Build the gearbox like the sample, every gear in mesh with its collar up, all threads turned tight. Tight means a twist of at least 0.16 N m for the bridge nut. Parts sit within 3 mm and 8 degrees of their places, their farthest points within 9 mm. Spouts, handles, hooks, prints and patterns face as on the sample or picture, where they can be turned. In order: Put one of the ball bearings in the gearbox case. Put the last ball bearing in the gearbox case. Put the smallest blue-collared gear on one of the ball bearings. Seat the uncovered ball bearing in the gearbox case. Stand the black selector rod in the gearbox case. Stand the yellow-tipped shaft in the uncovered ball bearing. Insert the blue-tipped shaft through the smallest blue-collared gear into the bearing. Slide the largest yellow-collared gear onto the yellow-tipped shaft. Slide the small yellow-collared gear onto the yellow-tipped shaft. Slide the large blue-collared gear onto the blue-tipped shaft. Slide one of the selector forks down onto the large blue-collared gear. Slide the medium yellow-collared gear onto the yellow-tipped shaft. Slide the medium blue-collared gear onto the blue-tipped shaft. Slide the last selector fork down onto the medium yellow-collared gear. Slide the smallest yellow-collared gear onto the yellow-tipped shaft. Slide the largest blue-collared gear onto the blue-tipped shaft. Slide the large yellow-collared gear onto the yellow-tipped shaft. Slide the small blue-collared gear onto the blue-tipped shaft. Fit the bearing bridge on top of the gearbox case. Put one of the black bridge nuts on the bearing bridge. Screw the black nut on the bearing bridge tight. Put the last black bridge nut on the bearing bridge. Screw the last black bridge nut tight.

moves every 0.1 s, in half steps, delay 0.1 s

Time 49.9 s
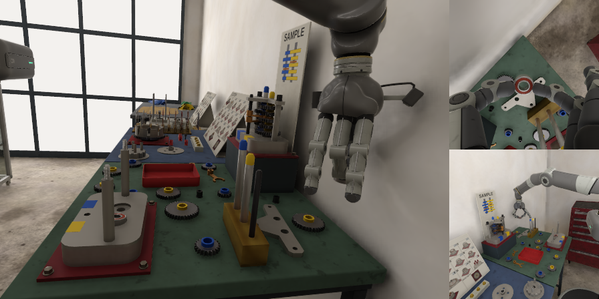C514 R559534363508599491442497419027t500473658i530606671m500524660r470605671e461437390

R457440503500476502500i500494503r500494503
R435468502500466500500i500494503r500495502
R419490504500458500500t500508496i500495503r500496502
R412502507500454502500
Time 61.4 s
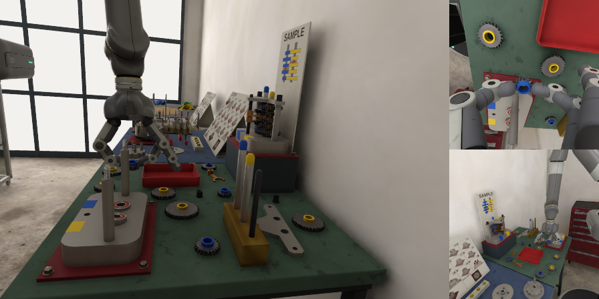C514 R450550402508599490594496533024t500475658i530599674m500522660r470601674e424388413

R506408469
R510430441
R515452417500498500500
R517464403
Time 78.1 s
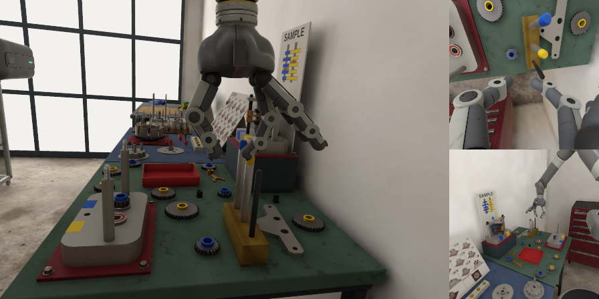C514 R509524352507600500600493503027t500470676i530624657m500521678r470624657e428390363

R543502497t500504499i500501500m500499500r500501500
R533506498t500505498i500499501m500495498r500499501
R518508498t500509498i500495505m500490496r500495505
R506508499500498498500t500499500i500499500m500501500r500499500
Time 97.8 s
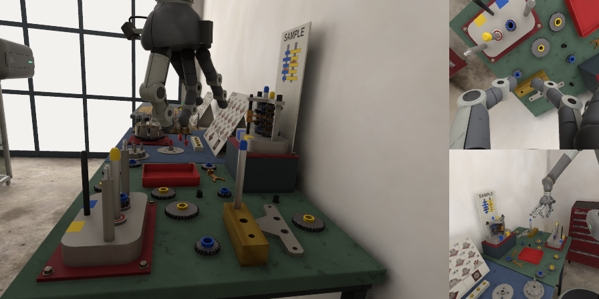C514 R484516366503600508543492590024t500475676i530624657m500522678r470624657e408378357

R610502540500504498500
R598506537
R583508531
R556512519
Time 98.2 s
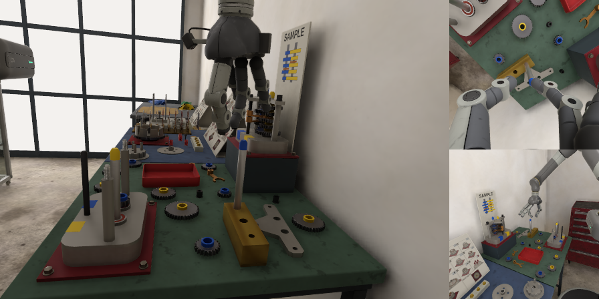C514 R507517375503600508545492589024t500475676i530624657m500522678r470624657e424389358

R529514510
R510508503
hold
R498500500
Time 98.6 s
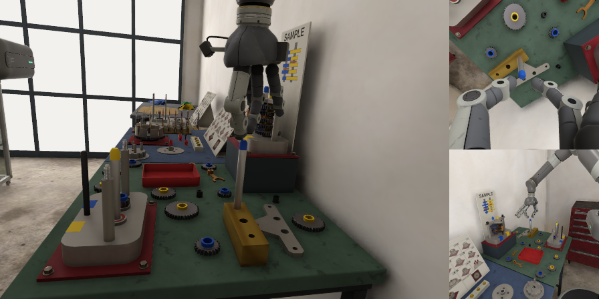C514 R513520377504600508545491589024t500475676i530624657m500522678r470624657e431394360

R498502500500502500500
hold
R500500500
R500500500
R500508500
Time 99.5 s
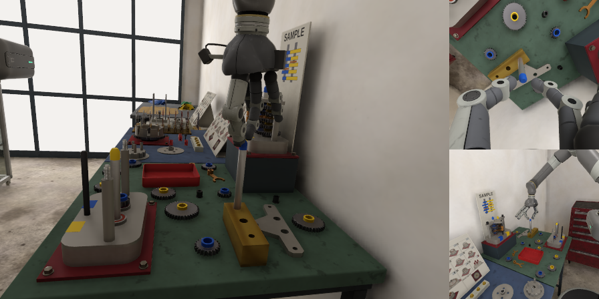C514 R513524377504600508546491588024t500475676i530624657m500522678r470624657e432395359

R498528502t500504500m500496500
R498518500t500505500m500495500
R500510500
R500504500t500505500m500495500
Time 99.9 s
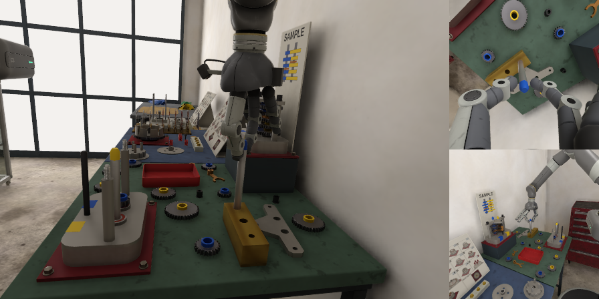C514 R513530377504600508546491588020t500477676i530624657m500520678r470624657e435398359

R500502500t500505500m500495500
Rt500505500m500495500
Rt500504499m500494498
Rt500512495i500494505m500481491r500494505
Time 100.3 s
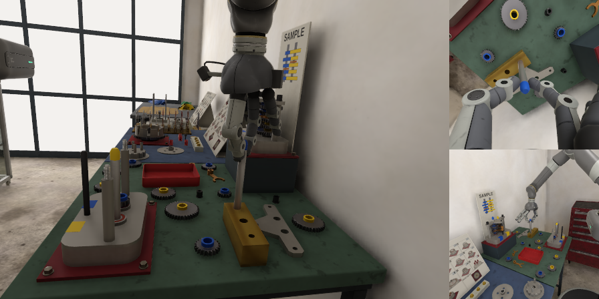C514 R513531377504600508546491588012t500481676i530624657m500517679r470624657e435399359

Rt500520490i500493506m500469483r500493506
Rt500522489i500492506m500466481r500493506
Rt500522489i500492506m500466481r500492506
R500496500i500492506r500492506
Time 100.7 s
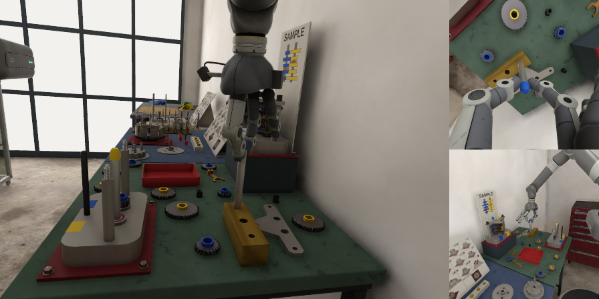C514 R513531377504600508546491588009t500483675i530618662m500515677r470619662e435399359

R500484500i500492505r500492506
R500468500i500492505r500492505
R500452500i500492505r500492505
R498442500i500492505r500492505
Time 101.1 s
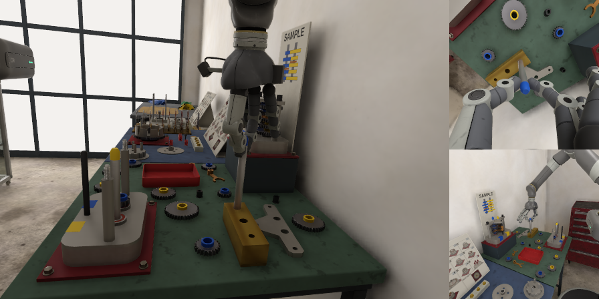C514 R513528377504600508546491588009t500483675i530608669m500515677r470610669e434397359

R488452498i500492505r500492505
R472468496i500492504
R442476495
R412476491
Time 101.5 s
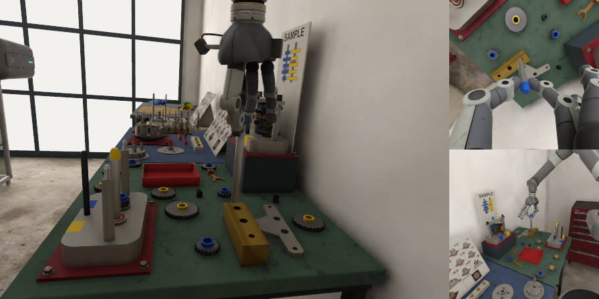C514 R510518377504600508546491588009t500483675i530600674m500515677r470600674e428391360

R393474488i500497501e419444502
R385474487e412446507
R393478488e415452517
R407482490500502502500e426460523
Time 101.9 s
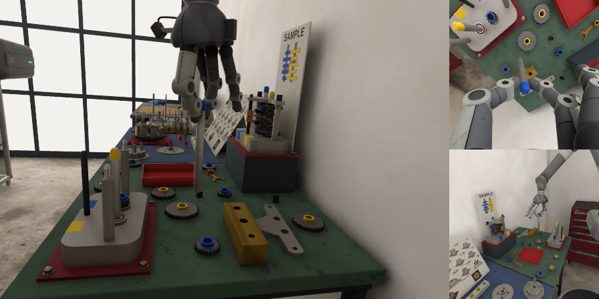C514 R488513374505600507546491588009t500483675i530595676m500515677r470599675e410379361

R434488494
R462496497
R484506498
R496508498
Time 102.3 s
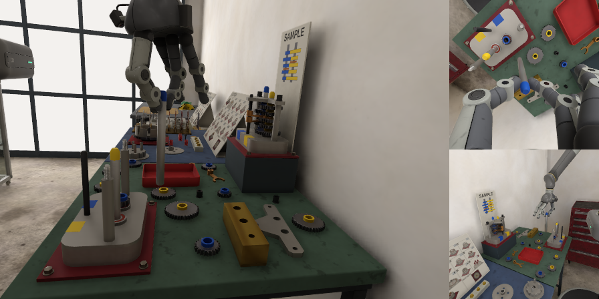C514 R472510373505600507547491588009t500483675i530594676m500515677r470599675e398372366

R500504500
hold
hold
hold
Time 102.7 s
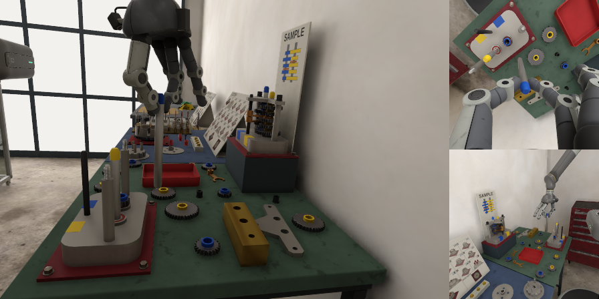C514 R472511373504600507547492588009t500483675i530594676m500515677r470599675e399373365

hold
R488500496
R472502494
R451502492
R437504488
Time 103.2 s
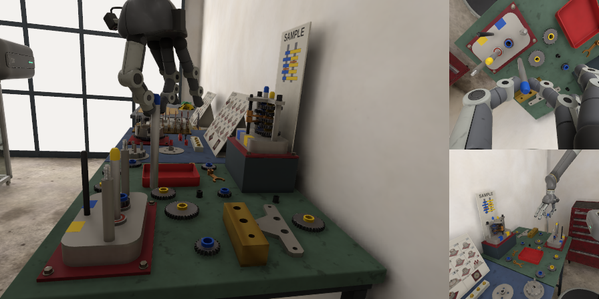C514 R469512372504600507547492588009t500483675i530594676m500515677r470599675e397372366

R439504488
R453506492
R472510494
R488514496
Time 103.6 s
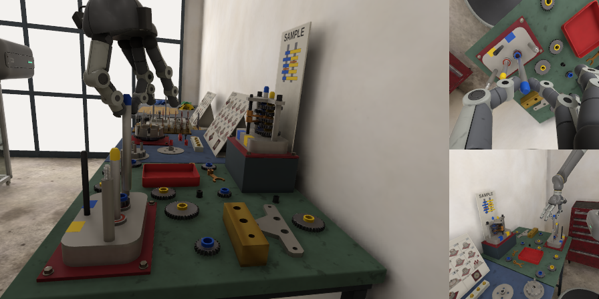C514 R456513370504600507547491588009t500483675i530594676m500515677r470599675e390369369

R496516499
R500514502
R500510500
R500506500
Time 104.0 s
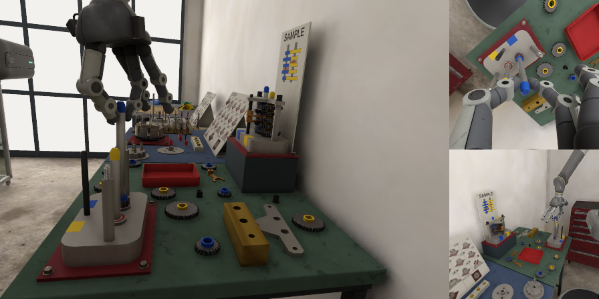C514 R455516370504600507547492588009t500483675i530594676m500515677r470599675e391370368

R500502500
hold
hold
R500504500
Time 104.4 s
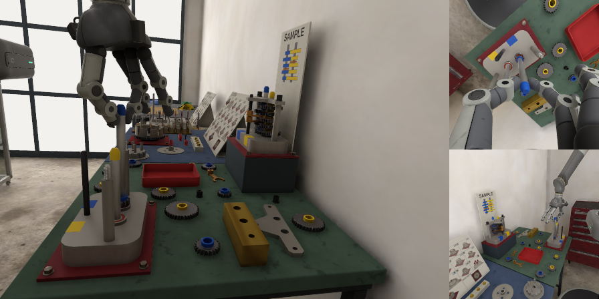C514 R455517370504600507547492588009t500483675i530594676m500515677r470599675e392370367

R498508498
R498510500
R500512500
R500512500
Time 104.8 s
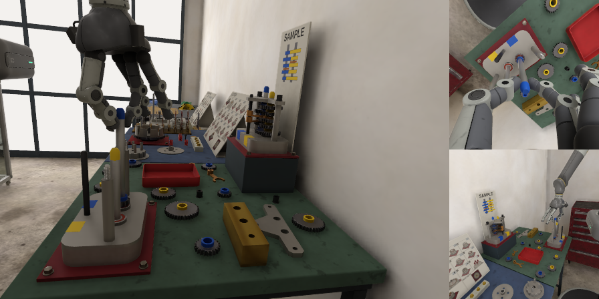C514 R455520369504600507547492588009t500483675i530594676m500515677r470599675e393371366

R500510500
R500508500
R500506500
R500506500
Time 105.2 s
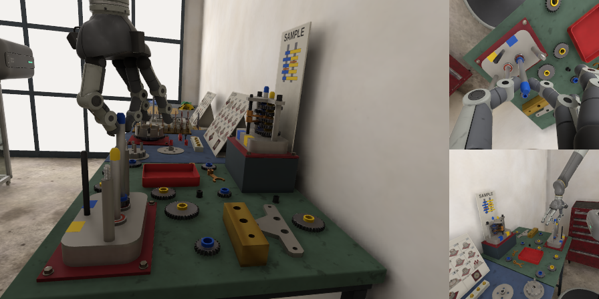C514 R455522369504600507547492588008t500483675i530594676m500515677r470599675e395371365

hold
hold
R498514500t500524488m500461478
R498524500t500526487m500458475
R498534500
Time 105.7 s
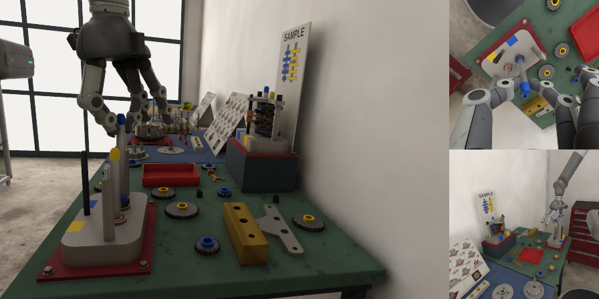C514 R455522369504600507547492588008t500483675i530594676m500515677r470599675e396372364

R498540500t500526487
R498542502
R498540502
R498534500
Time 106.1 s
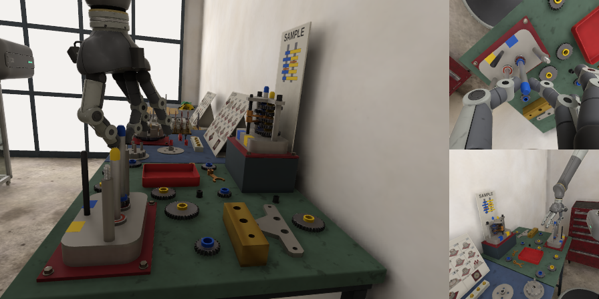C514 R455528369504600507547491588008t500484675i530594676m500515677r470599675e401374362

R500528500
R498524500
R498522502
hold
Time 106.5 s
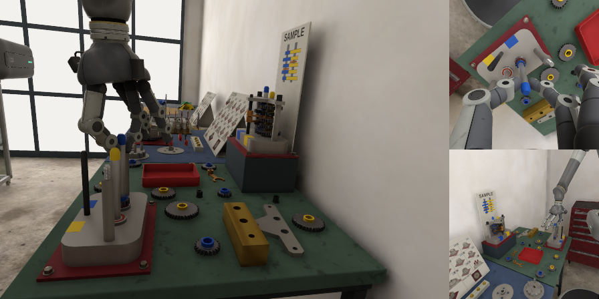C514 R455532369504600507547491588008t500484674i530594676m500515677r470599675e405376360

hold
R498512502
R498502502
R500502502
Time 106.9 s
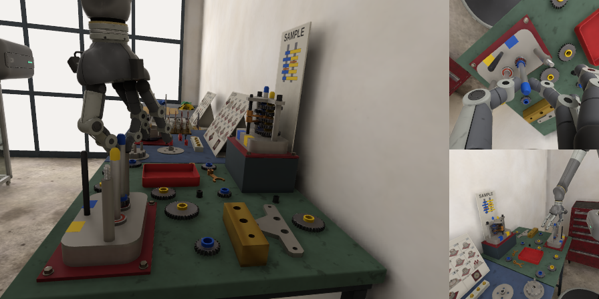C514 R455532369504600507547492588008t500484674i530594676m500516677r470599675e404376360

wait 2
R500502500t500514494m500477490
Rt500501500m500499500
R500500500t500498500m500501500
Rt500497500m500502500
Rt500497500m500503500
R500496500t500501500m500499500
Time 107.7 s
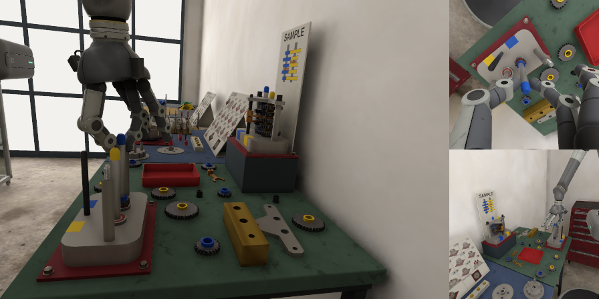C514 R455531369504600507547492588013t500481675i530594676m500518678r470599675e404376361

R500484500t500492500i500510495m500508500r500508495
R500470500t500483500i500519489m500516500r500514491
R500448502t500476501i500520489m500523500r500519487
R505430505500502500500t500480501i500519487r500516489
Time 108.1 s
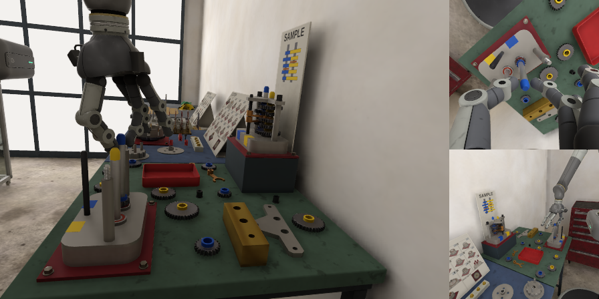C514 R455528369504600507547492588026t500475675i530602672m500524678r470605672e401374362

R517438512500508500500i500512491r500513490
R532462520500512502500i500509493
R552496533498520504500r500503497
R569522543498528504500r500504496
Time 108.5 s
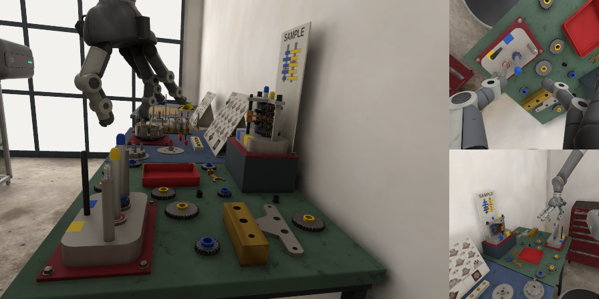C514 R458515372505600506551492585062t500457676i530621660m500542678r470622660e393370369

R580536551496532503500i500501499e587536495
R582542553496534503500
R569554547498530502500
R554568535498522500500
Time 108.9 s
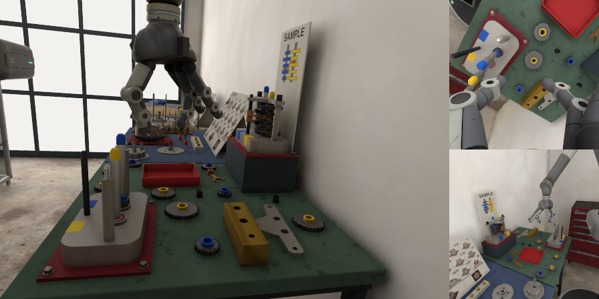C514 R475522382502600503570497571063t500456676i530624657m500542678r470621660e411377368

R532588520498512498500
R513604508498504498500
R504606502500502498500
R500596500
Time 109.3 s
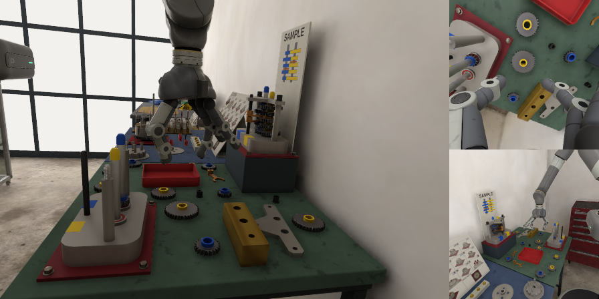C514 R483541388501600501578499563063t500456676i530625657m500542678r470621660e430389371

R498568498
R498542498
R498520500
hold
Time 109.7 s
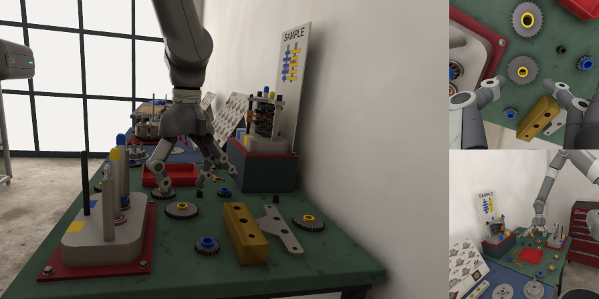C514 R483557388501600501578498562063t500456676i530625657m500542678r470621660e440399373

hold
hold
R498508500
R498520500
